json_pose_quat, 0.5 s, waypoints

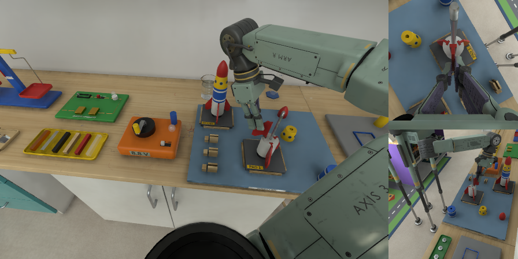R 641 -121 146, -20 -37 -91, -88 47 0, 4. Base. Camera 234 11 538, 67 10 -74, 14 -99 0
{"arm": {"position": [0.641, -0.121, 0.146], "rotation": [0.186, 0.504, -0.836, 0.110], "gripper": 0.004}, "base": [0.000, 0.000, 0.000]}

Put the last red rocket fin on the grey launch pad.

{"arm": {"position": [0.640, -0.122, 0.137], "rotation": [0.186, 0.503, -0.837, 0.110], "gripper": 0.000}}
